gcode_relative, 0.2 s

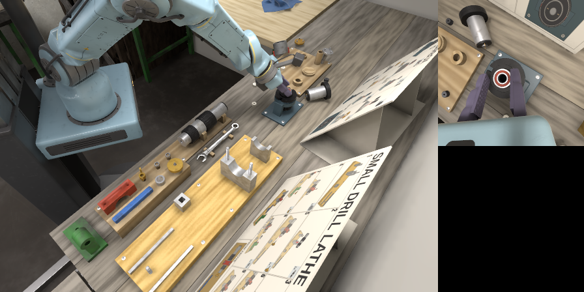R 625 -189 91, 67 -20 -72, -29 -96 -1, 33. Base. Camera 254 -739 636, 17 60 -78, 95 -30 -2

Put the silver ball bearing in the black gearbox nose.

G91 G1 X0.0 Y0.0 Z0.0 A0.0 B0.0 C0.0 S41.6
